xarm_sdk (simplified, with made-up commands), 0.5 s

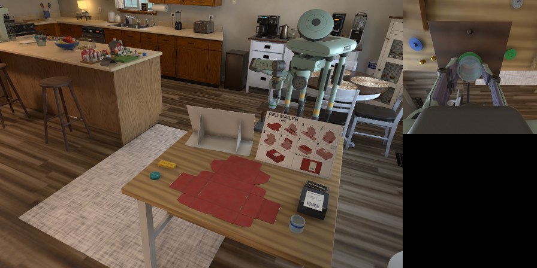R 615 45 221, 0 0 -100, 37 -93 0, 48. Base. Camera 2201 1062 927, -59 -65 -48, -75 66 2
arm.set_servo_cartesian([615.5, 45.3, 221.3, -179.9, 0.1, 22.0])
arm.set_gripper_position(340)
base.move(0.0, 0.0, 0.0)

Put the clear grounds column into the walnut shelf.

arm.set_servo_cartesian([615.7, 45.2, 209.6, -179.9, 0.0, 22.0])
arm.set_gripper_position(280)
base.move(0.1, -0.1, 0.0)
